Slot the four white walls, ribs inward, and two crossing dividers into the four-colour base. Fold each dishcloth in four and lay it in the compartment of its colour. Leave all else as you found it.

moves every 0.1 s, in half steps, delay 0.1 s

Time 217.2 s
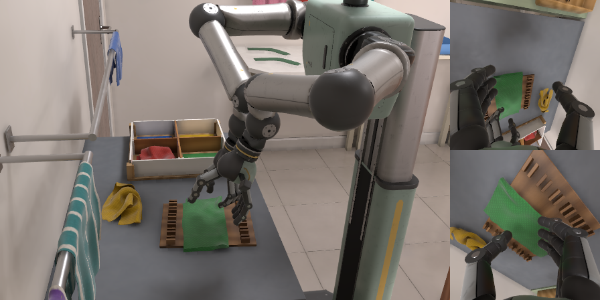C526 R500679540476597508573524436044t500468645i523530646m500530647r477530646e490568586 L497654488457590496410457491099t500559646i523443647m500442647r477442647e548564426

R494494473492528494500 L488460468
R494494475492528494500 L487462470500498498500
R494494477492528494500 L487462470
R494496477494526493500 L489462470500498500500
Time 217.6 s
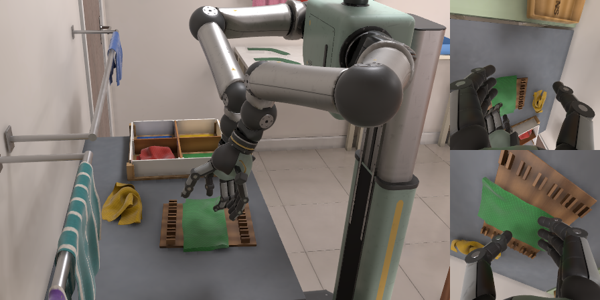C526 R499678533483598508559517421044t500468645i523530646m500530647r477530646e490570586 L494646480458590495410457490099t500559646i523443647m500442647r477442647e557561423

R494494475494528493500 L489460470
R494494473492530494500 L489460470500498500500
R494494475492530494500 L488460468498496500500
R494494475492528494500 L486460468
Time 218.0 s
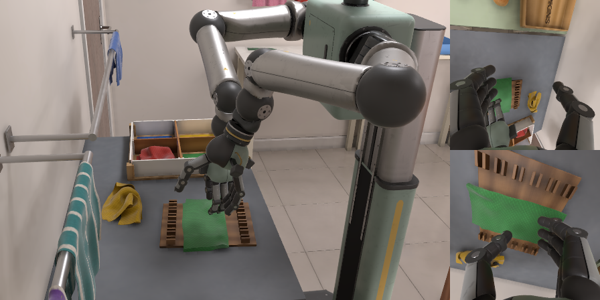C526 R497678527490599507540510409044t500468645i523530646m500530647r477530646e490572586 L492637473458590495410457488099t500559646i523443647m500442647r477442647e564560420

R494494477492528494500 L487460470500498500500
R494494477492528494500 L487460470500498500500
R494494477494526493500 L489462470
R495494479494524493500 L490466474500498500500
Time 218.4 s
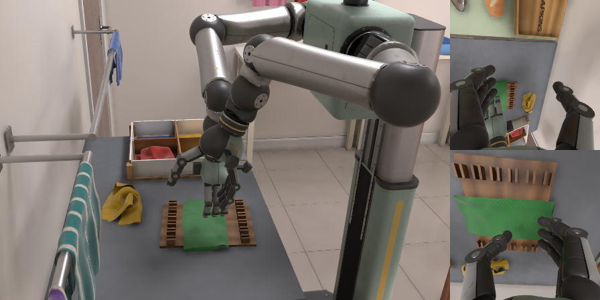C526 R496677522495600504523505403044t500468645i523530646m500530647r477530646e490575585 L489630466458590494411457487099t500559646i523443647m500442647r477442647e569559419

R496496482495522495500 L492472477
R497496488495514497500e501502496 L494480485498498499500
R501496494498508499500e503498495 L496484493e498492500
R500498500 L500490498e500494500
